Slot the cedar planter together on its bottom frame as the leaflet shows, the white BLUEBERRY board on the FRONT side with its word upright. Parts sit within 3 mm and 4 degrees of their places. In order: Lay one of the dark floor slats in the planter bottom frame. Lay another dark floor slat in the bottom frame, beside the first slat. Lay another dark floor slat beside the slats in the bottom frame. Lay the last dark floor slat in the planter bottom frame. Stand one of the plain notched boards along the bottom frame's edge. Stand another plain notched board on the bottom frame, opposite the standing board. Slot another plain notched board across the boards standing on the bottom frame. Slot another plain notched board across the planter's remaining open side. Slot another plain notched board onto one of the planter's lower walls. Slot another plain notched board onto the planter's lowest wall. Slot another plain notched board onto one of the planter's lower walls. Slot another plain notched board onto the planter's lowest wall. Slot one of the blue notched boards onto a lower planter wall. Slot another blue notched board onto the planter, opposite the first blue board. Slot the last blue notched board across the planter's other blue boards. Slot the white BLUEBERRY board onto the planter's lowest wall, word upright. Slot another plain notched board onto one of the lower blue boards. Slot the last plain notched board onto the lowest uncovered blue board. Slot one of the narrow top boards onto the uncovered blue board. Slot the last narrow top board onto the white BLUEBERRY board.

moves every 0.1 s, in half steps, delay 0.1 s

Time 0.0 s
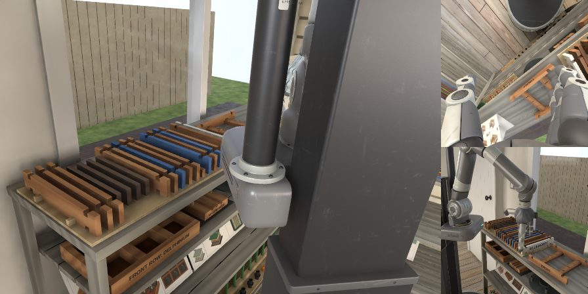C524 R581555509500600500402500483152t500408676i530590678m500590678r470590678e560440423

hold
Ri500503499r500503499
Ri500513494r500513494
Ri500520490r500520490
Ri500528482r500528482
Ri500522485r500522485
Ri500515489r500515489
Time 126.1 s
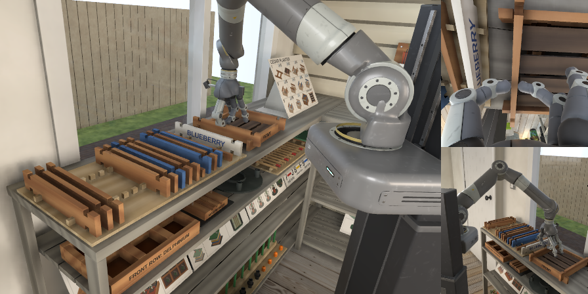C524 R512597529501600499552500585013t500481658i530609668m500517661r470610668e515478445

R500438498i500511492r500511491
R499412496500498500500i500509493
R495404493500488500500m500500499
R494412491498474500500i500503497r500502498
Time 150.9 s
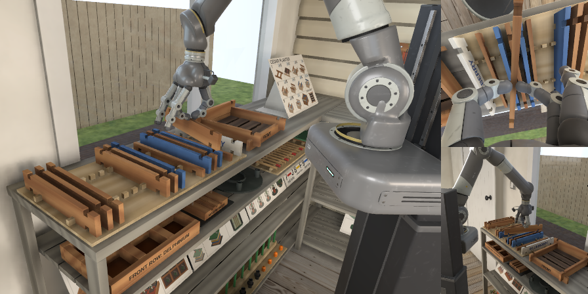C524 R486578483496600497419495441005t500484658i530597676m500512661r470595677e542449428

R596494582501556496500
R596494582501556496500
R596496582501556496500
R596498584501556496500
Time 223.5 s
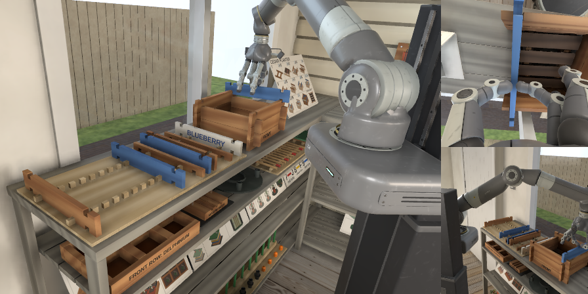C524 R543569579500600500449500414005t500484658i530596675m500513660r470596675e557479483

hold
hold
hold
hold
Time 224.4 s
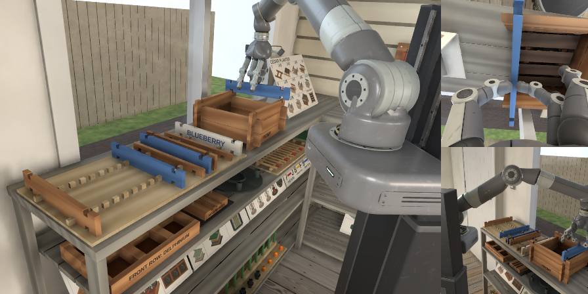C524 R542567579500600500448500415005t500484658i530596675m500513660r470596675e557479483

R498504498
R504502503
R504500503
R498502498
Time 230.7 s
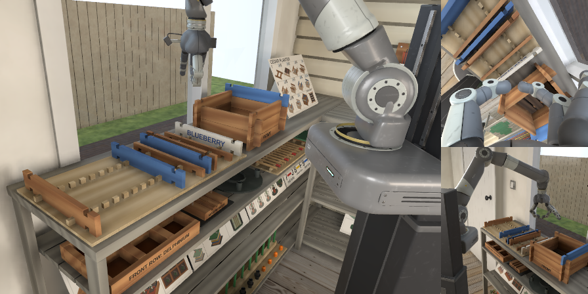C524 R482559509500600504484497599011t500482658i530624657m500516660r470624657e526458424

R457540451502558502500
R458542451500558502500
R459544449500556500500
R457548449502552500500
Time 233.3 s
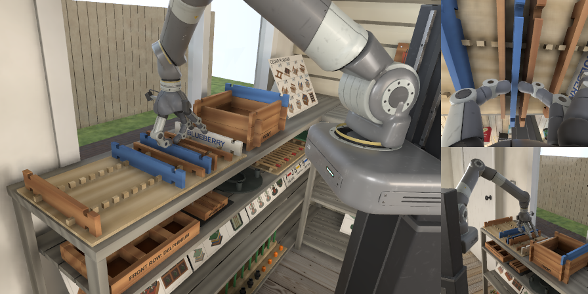C524 R470599476503600504557495582011t500482658i530624657m500516660r470624657e506478398

R500500500
hold
Rt500504500m500495499
Rt500505500
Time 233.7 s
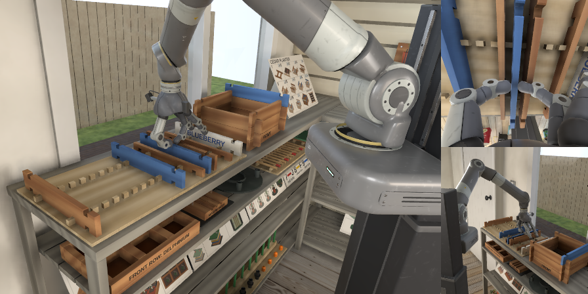C524 R470600476503600505557495582011t500482658i530624657m500516660r470624657e506478398

Rm500495499
Rt500501500m500499500
Rt500501499i500499501m500496498r500499501
Rt500503498i500495505m500492496r500494505
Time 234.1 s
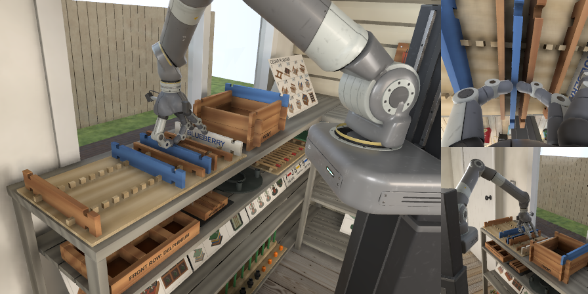C524 R470600476503600505557495582006t500485658i530624657m500514660r470624657e506478398

Rt500504496i500493506m500490494r500493506
Rt500505497i500493506r500492506
Rt500506497i500492506m500490495r500492506
Ri500492506r500492506
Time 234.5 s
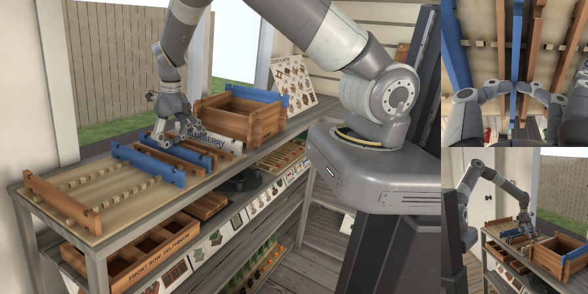C524 R470600476503600505557495582006t500484658i530618662m500513660r470618662e506478398

Ri500492506r500492505
R500496500i500492505r500492505
R500478500i500492505r500492505
R500456500i500493504r500492505
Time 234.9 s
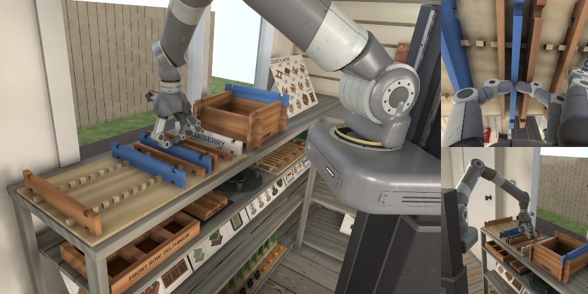C524 R470599476503600505557495582005t500484658i530609669m500513660r470608669e506478398

R500432500i500493504r500492505
R504416503r500492504
R513412515
R525418531498500500500t500506496i500497501r500496502
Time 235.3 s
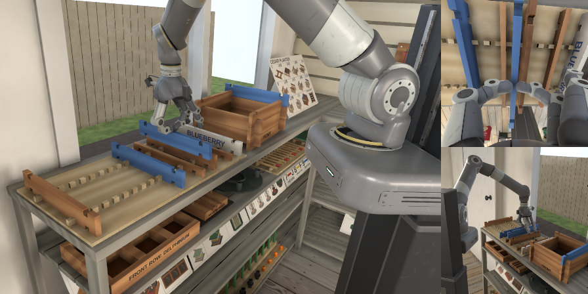C524 R470585476502600505557495582005t500484658i530601674m500513660r470599674e512471396

R542428555
R557438576496498499500i500497501r500498501
R565448586496496501500i500496501
R570458589498496502500
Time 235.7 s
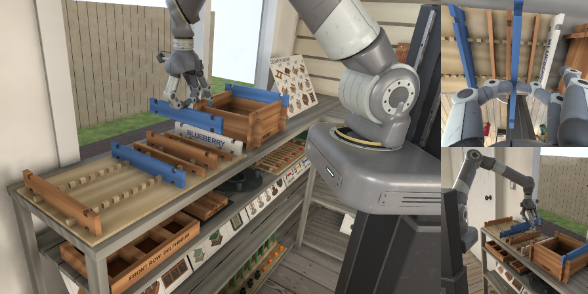C524 R479569487502600504556496582005t500484658i530598675m500513660r470595676e519463403

R572468589498496502500e514490564
R570472591498496502500e509498567
R568478591498496502500
R569484587498496502500
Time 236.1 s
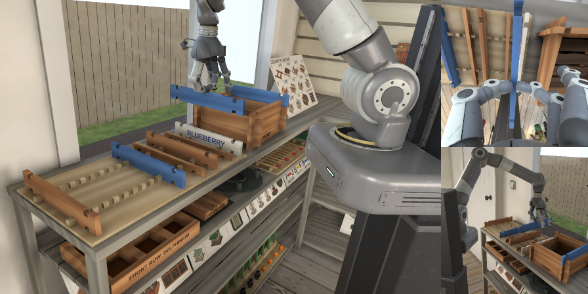C524 R495561507500600501554499584005t500484658i530594676m500513660r470594677e523460418

R561490577
R551498565
R538506548500500500500
R526514532
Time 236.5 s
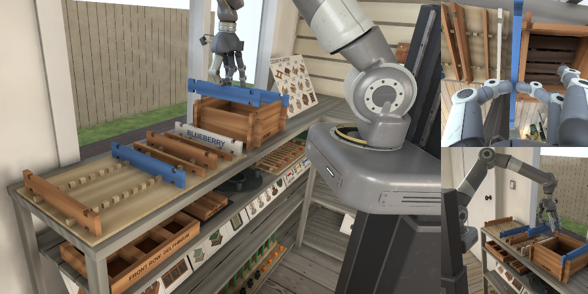C524 R508559525500600500552500585005t500484658i530594676m500513660r470594677e525461432

R513520517
R503520505
R500514500
hold
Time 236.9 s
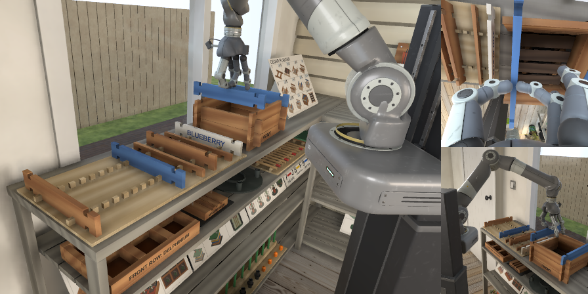C524 R512563529499600499552501585005t500484658i530594676m500513660r470594677e525463437

hold
hold
hold
R500502500
R500506500498500498500
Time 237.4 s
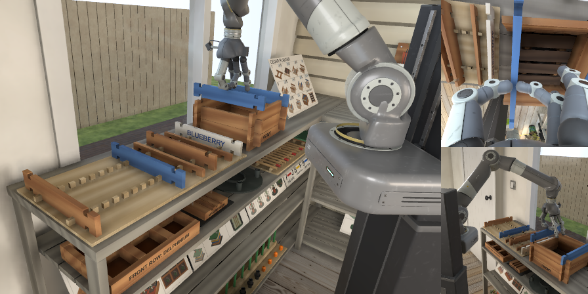C524 R512564529499600500552501585005t500484658i530594676m500513660r470594677e525463436

R500510500
R500510500
R500510500
R500510500
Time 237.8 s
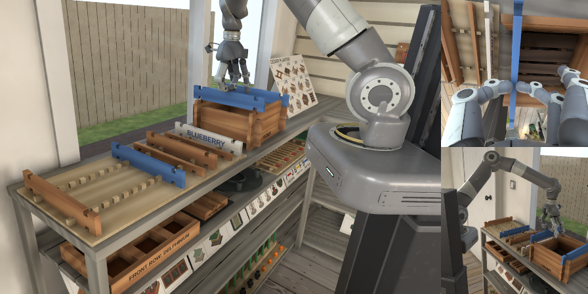C524 R512566529500600499552501585005t500484658i530594676m500513660r470594677e524465437

R500510500
R500510500
R500510500
R500510500
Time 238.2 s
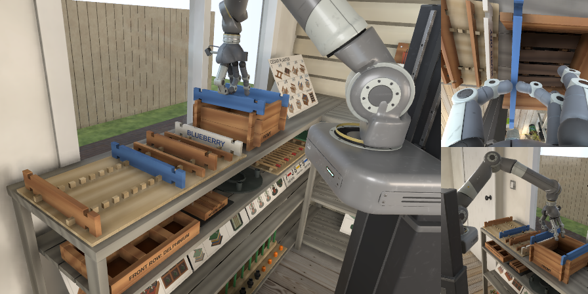C524 R512568530500600499552501585005t500484658i530594676m500513660r470594677e523465438

R500510500
R500510500
R500510498
R500510498
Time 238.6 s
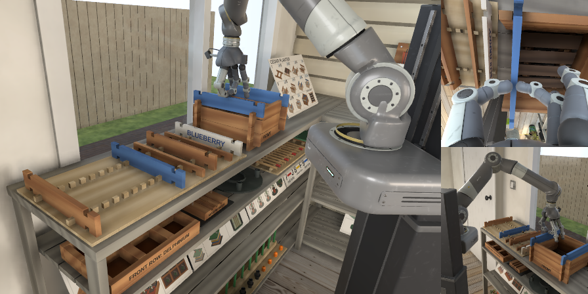C524 R512571530501600499552501585005t500484658i530594676m500513660r470594677e522466438

R498508500
hold
R500500500
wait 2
Rt500503498m500495497
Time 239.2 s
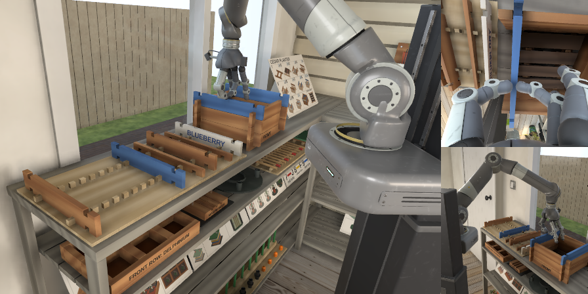C524 R512572529500600499552501585005t500484658i530594676m500513660r470594677e522467439

Rt500500499m500499500
Rt500498500m500502500
Rt500497500m500503500
Rt500497500i500502499m500504500r500502499
Rt500498500i500516492r500516491
Ri500520489r500523487
Rr500523485
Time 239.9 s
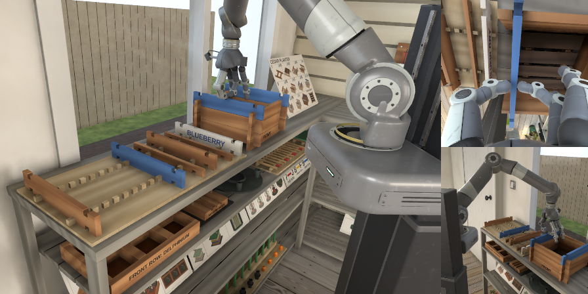C524 R512572529500600499552501585011t500481658i530598674m500516660r470598675e522467439

R500490500i500516489r500515489
R500472500i500511492r500506495
R498460498i500509493r500503497
R497460495r500505496
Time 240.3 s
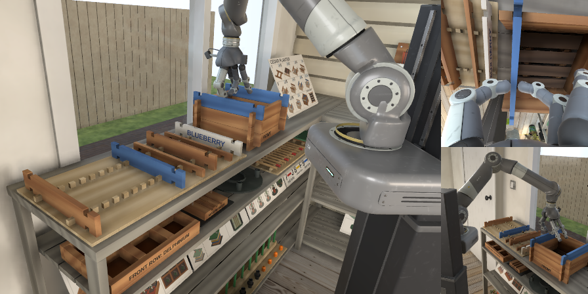C524 R512570530500600499552501585012t500481658i530620661m500517660r470618663e523466438

R483462482r500505496
R462462462i500501499
R442464440e494486446
R429470423500500498500r500501499
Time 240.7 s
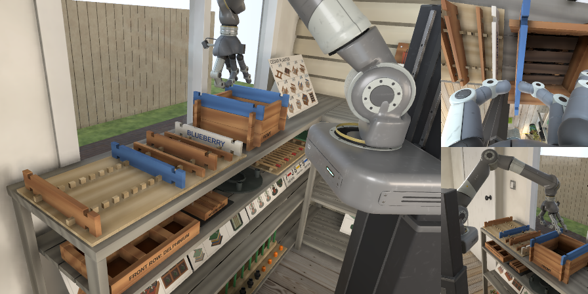C524 R508561525500600499552501585012t500481658i530624657m500517660r470624658e525462433

R419480415r500502498
R415490410500502498500
R417502411
R417512413500502500500
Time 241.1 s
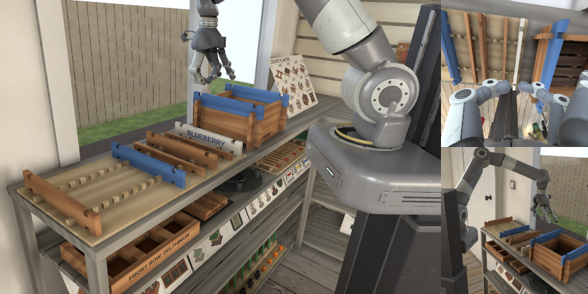C524 R490556507501600500553499585012t500481658i530625657m500517660r470623659e523460418

R417522415500504500500
R417530415
R419538415502502500500
R422544418502502500500
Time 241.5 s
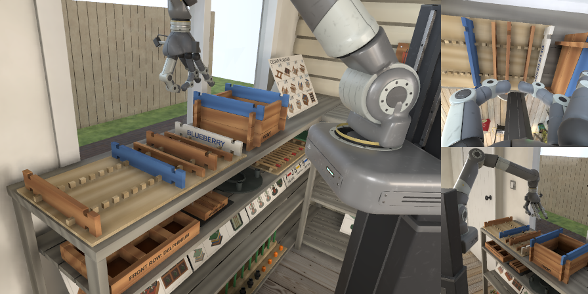C524 R472560488502600501555498584012t500481658i530625657m500517660r470623659e519463405

R426550420e468542453
R427558425502502500500e466546455
R436562433e470544464
R446558443e475540473
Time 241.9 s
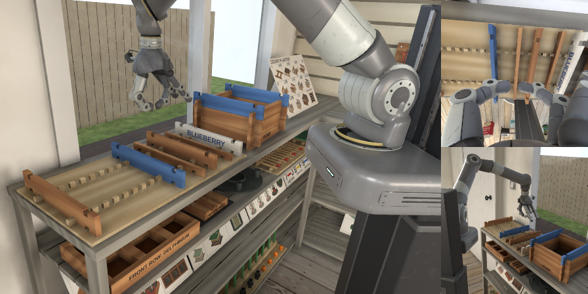C524 R455572470503600503556496583012t500481658i530625657m500517660r470623659e512472395

R459552458
R471546470
R485538483
R495530493500502502500
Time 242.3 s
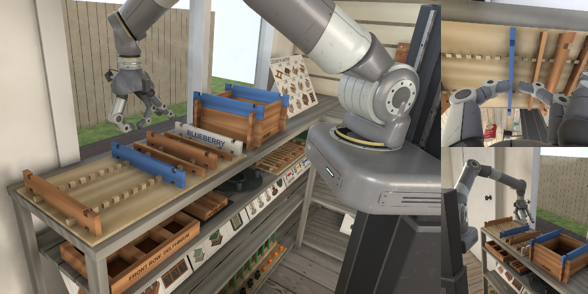C524 R445584460503600503556496583012t500481658i530625657m500517660r470623659e507480390

R500520500
hold
hold
hold
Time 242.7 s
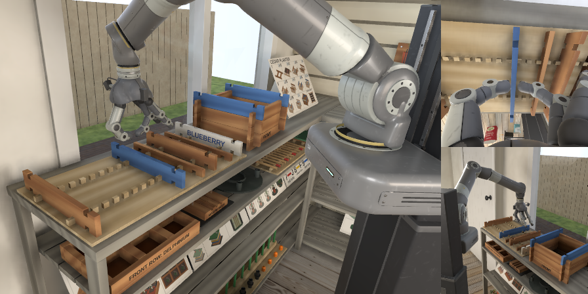C524 R444588459502600503557497582012t500481658i530625657m500517660r470623659e505482390

R500500500
hold
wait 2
R514508492
R526518483
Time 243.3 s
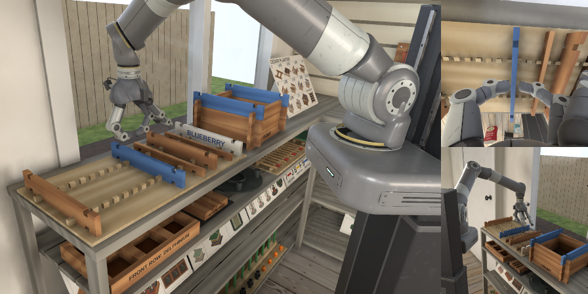C524 R445589459502600503557497582012t500481658i530625657m500517660r470623659e505482390

R536526474500498500500
R538530473
R530530479
R519528487
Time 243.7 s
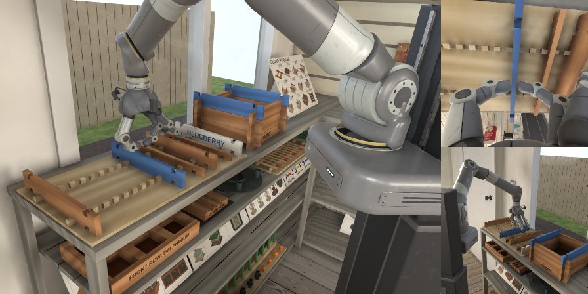C524 R452595453502600503556497583012t500481658i530625657m500517660r470623659e508480385

R509526494
R502520498
R500510500
hold
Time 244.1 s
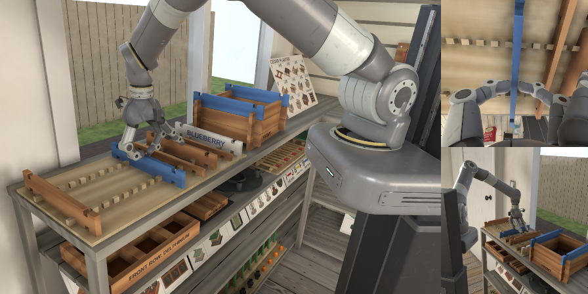C524 R454600452502600503556497583012t500481658i530625657m500517660r470623659e507481384

hold
Rt500504500m500495500r500502498
Rt500505500
Rt500505500m500495500
Rt500504500m500494500
